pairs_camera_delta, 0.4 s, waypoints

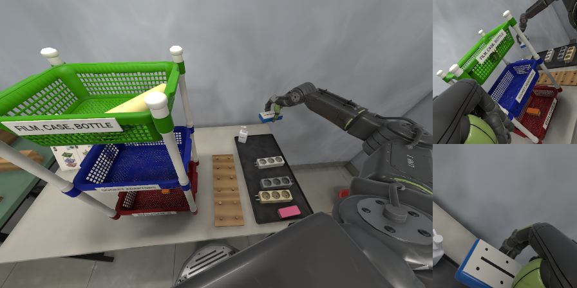R 285 -154 758, -2 60 80, -21 -78 58, 53, tips 15 9 124, 24 77 125, 7 77 125, -10 40 59, -21 40 53. L -458 182 92, 19 46 87, -58 76 -28, 0, tips 21 -44 80, 17 -48 124, 6 -44 74, -10 -40 66, -22 -39 59. Base. Head -22 48. Camera 690, 0 -67 -74

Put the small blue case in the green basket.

R: position x=-21 y=-71 z=-99 rotation rx=+0.1 ry=-6.9 rz=-7.8 grip=-14 thumb thumb_x=+1 thumb_y=+17 thumb_z=-1 index index_x=-1 index_y=-8 index_z=-1 middle middle_x=+0 middle_y=-9 middle_z=-2 ring ring_x=+0 ring_y=+1 ring_z=-2 little little_x=+0 little_y=+1 little_z=-2 | L: position x=+0 y=+0 z=+0 rotation rx=+0.1 ry=+0.0 rz=+0.0 thumb thumb_x=+1 thumb_y=-1 thumb_z=+0 index index_x=+0 index_y=+0 index_z=+0 middle middle_x=+0 middle_y=+0 middle_z=+0 ring ring_x=+0 ring_y=+0 ring_z=+0 little little_x=+0 little_y=+0 little_z=+0 | base forward=+0 left=+0 turn_left=+0.0
